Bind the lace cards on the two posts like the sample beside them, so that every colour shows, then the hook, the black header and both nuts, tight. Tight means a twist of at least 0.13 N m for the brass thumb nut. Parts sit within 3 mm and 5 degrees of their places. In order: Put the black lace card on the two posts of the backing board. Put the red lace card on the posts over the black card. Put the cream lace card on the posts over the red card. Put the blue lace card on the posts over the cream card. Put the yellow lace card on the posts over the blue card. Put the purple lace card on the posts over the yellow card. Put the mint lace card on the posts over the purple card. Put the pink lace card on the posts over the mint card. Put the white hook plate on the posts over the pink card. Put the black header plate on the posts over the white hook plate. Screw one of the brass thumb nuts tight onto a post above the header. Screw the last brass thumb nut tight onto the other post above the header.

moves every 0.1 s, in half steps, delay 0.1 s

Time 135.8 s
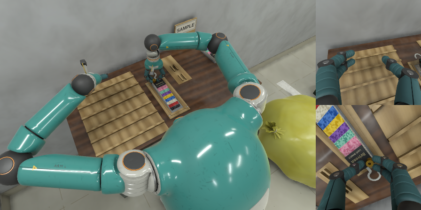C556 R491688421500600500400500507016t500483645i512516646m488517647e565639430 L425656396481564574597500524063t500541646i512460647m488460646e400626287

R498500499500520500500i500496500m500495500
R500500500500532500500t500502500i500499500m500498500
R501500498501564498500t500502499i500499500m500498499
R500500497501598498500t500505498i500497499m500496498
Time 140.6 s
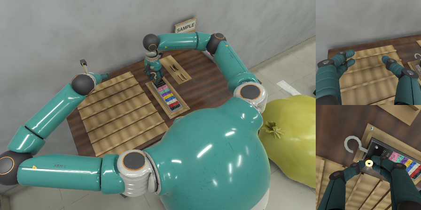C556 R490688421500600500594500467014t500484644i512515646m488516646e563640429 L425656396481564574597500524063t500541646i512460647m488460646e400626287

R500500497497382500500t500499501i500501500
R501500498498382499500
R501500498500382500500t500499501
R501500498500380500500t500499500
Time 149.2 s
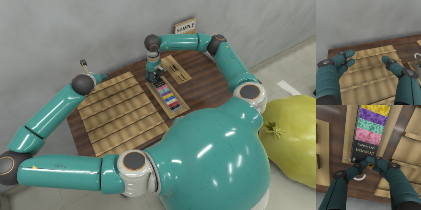C556 R491689421500600500430499429001t500491643i512503644m488515646e565642429 L425656396481564574597500524063t500541646i512460647m488460646e400626287

R500500500500500500500
hold
hold
hold
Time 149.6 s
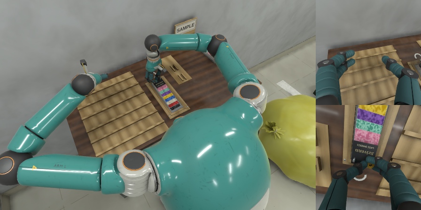C556 R491689421499600500430499429001t500491643i512503644m488515646e565642429 L425656396481564574597500524063t500541646i512460647m488460646e400626287

Ri500502501
Rt500519490m500474487
R500500500500498500500t500509496i500501500m500486494
R500500500500494500500t500499500m500499500
Rt500498500i500502500m500501500
R498498499t500497500i500503500m500502500
R497488500t500497500i500505501m500503500
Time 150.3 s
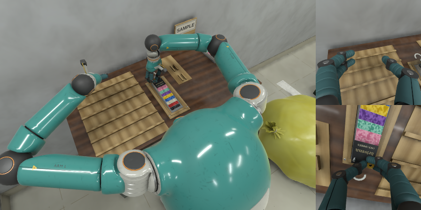C556 R491689421499600500432499427005t500488644i512503643m488517647e565642429 L425656396481564574597500524063t500541646i512460647m488460646e400626287

R497476500t500490501i500517502m500509500
R506460502t500486501i500522503
R518446503t500490501i500517502m500505500e516454502
R547454507500494500500i500508501e545452506
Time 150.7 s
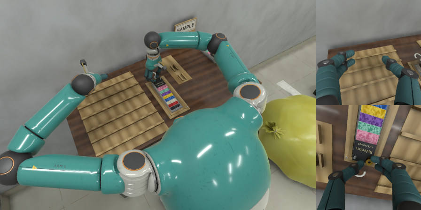C556 R492683421499600500432499427029t500477645i512521646m488525647e566636430 L424656396481564574597500524063t500541646i512460647m488460646e400626287

R581476512500486500500e578474508
R600494516498476499500
R603498519498468499500
R601502518498466499500
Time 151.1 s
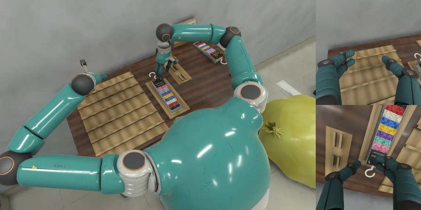C556 R509677424499600500442499418034t500474645i512525646m488525647e586632430 L425656396481564574597500524063t500541646i512460647m488460646e400626287

R603500516500464500500
R604500517500464500500
R603500519500464500500
R601500518498464499500
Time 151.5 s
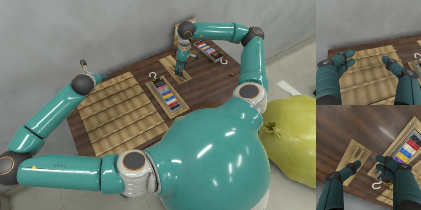C556 R532678427499600500466500406034t500474645i512525646m488525647e609630425 L425656396482564574597500524063t500541646i512460647m488460646e400626287

R600500516500464497500
R601500518501464498500
R603500516500462500500
R603500516500462500500
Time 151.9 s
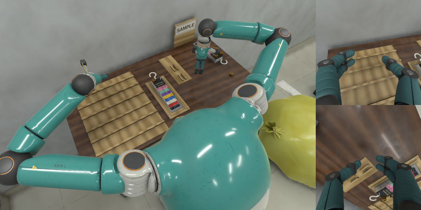C556 R554678431500600500493500400034t500474645i512525646m488525647e630623411 L425656396482564574597500524063t500541646i512460647m488460646e400626287

R601500518500464500500
R601500518498464499500
R603500519498464499500
R601500518500464500500
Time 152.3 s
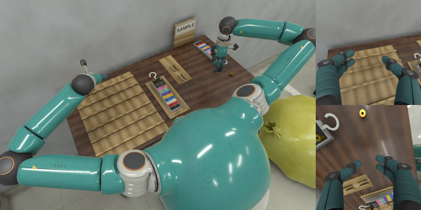C556 R577678434500600500520500402034t500474645i512525646m488525647e642611393 L425656396482564574597500524063t500541646i512460647m488460646e400626287

R601502518502462501500e526462427
R584520515500462500500
R557544510500462500500
R530554507500468500500
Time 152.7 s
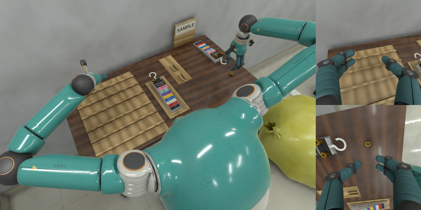C556 R597681437500600500546500411034t500474645i512525646m488525647e645605382 L425656396481564574597500524063t500541646i512460647m488460646e400626287

R510548503500476500500
R500530500500486500500
R498512499
hold
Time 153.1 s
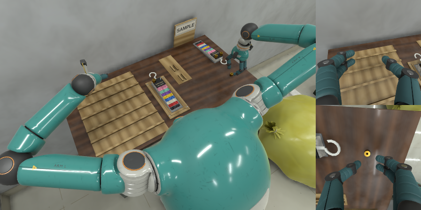C556 R599689438500600500559500419034t500474645i512525646m488525647e645606384 L425656396481564574597500524063t500541646i512460647m488460646e400626287

hold
R505510506t500501500i500499500m500498500
R508522513t500503499i500498500m500497499
R508534513t500509498i500494499m500492498
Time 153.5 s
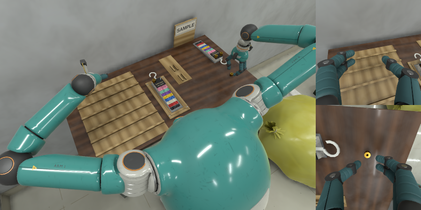C556 R600692439500600500559500419032t500475645i512524646m488524647e645607385 L425656396481564574597500524063t500541646i512460647m488460646e400626287

R506538509t500503500i500498500m500497500
R503530502t500507498i500494498m500494498
R502516501t500496501i500502501m500503501
R500506500
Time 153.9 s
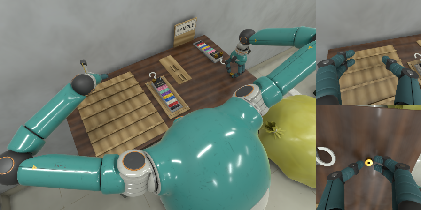C556 R601698440500600500559500419021t500481644i512520645m488519645e644608387 L425656396481564574597500524063t500541646i512460647m488460646e400626287

hold
hold
hold
Rt500508500i500491500m500491500
Rt500511500i500488500m500488500
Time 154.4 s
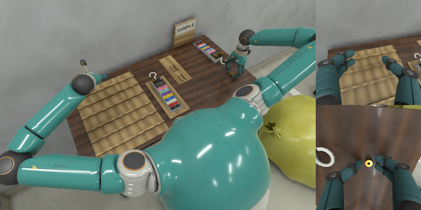C556 R601698440500600500559500419026t500478645i512521647m488521647e644608387 L425656396481564574597500524063t500541646i512460647m488460646e400626287

Rt500503500i500498499m500498499
Rt500504499i500496499m500496499
Rt500503500i500496500m500496500
Rt500502500i500498500m500498500
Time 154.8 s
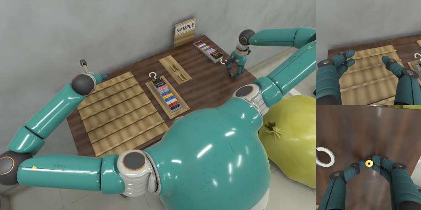C556 R601698440500600500559500419012t500485645i512514646m488514646e644608387 L425656396481564574597500524063t500541646i512460647m488460646e400626287

Rt500504499i500496499m500497499
Rt500507497i500495498m500496498
R500494500500480500500i500495498
R500484500500444500500t500507497i500493497m500495498
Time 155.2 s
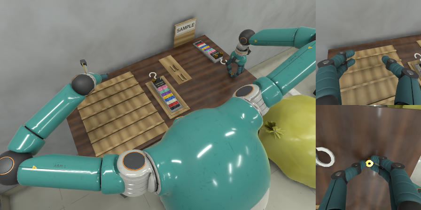C556 R601698440500600500564500423008t500487644i512513646m488512646e644608387 L425656396481564574597500524063t500541646i512460647m488460646e400626287

R500464500500420500500t500506498
R500442500500412500500i500493498
R482432497502410501500
R450436493499410502500i500494498m500496499e501512508
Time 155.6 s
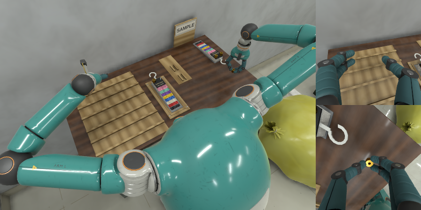C556 R600687440500600500597500476008t500487645i512513646m488512645e645606384 L425656396481564574597500524063t500541646i512460647m488460646e400626287

R423454490500410500500e493528537
R401478489500410500500
R392494488500412500500
R389502485500412500500
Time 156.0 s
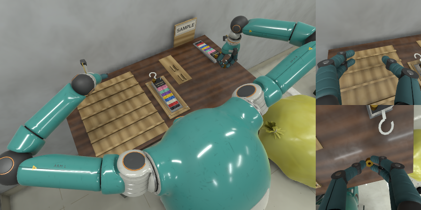C556 R580680438500600500591500542008t500487645i512513646m488512646e641614396 L425656396481564574597500525063t500541646i512460647m488460646e400626287

R391500487500412500500
R391500487499412502500
R391500487499412502500
R389502485500412500500e409544572
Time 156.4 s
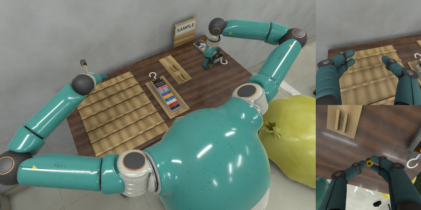C556 R555680435500600500545500589008t500487645i512513646m488512646e627625414 L425656396481564574597500525063t500541646i512460647m488460646e400626287

R388500487500412500500e401534564
R388500487499412502500
R389500485499412502500
R392502485500412500500
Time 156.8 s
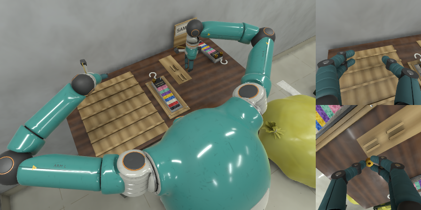C556 R531681432500600499480501598008t500487645i512513646m488512646e604632427 L425656396481564574597500525063t500541646i512460647m488460646e400626287

R391500487502410501500
R389500485500410503500
R398500487499412502500
R418502489500412500500
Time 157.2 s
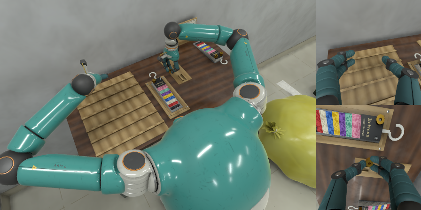C556 R507681430500600499424501564008t500487645i512513646m488512646e580636431 L425656396481564574597500525063t500541646i512460647m488460646e400626287

R443508493502410501500
R471514496500410503500e474502498
R490512500499432502500
R498506499500466500500
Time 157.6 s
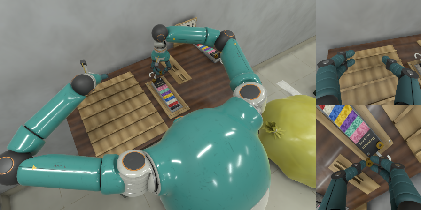C556 R499683429500600500400500509008t500487645i512513646m488512646e573637430 L425656396481564574597500525063t500541646i512460647m488460646e400626287

R500502500
hold
hold
R502502494
R501504488
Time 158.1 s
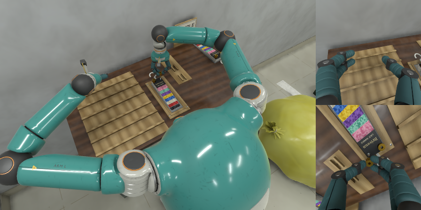C556 R499683429500600500400500505008t500487645i512513646m488512646e573637430 L425656396481564574597500524063t500541646i512460647m488460646e400626287

R501506488
R500508490
R501508496
R498510499
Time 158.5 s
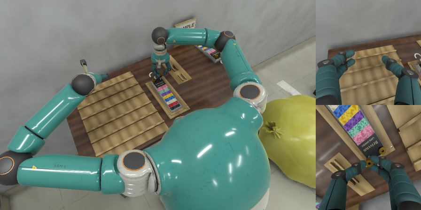C556 R499685427500600500400500505008t500487645i512513646m488512646e573638430 L425656396481564574597500524063t500541646i512460647m488460646e400626287

R500512500
R500514500
hold
R500504500
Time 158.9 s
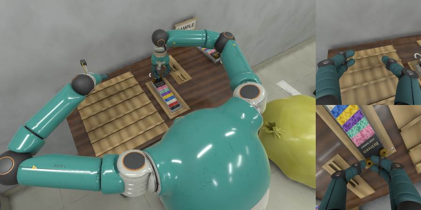C556 R499687427500600500400500505008t500487645i512513646m488512646e573640430 L425656396481564574597500524063t500541646i512460647m488460646e400626287

hold
hold
R500500500500520500500t500507497i500493497m500497499
R500500500500544500500t500508497i500492497
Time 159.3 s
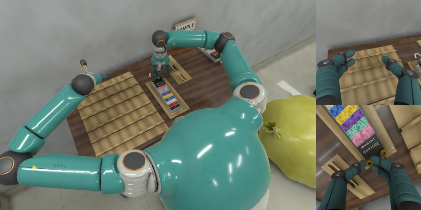C556 R499687427500600500401500510008t500487645i512513646m488512646e573640430 L425656396481564574597500524063t500541646i512460647m488460646e400626287

R501500498500576500500m500496499
R501500498500604500500
R501500498500616500500
R500500497500618500500
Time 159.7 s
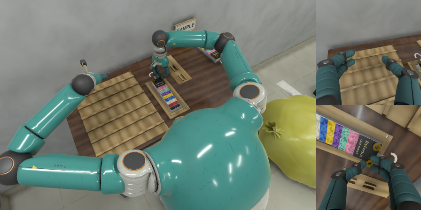C556 R499688426500600500431500572008t500487645i512512646m488512646e573640430 L425656396481564574597500524063t500541646i512460647m488460646e400626287

R498500499501618498500
R498500499501618498500
R498500499502620501500
R498500499502620501500
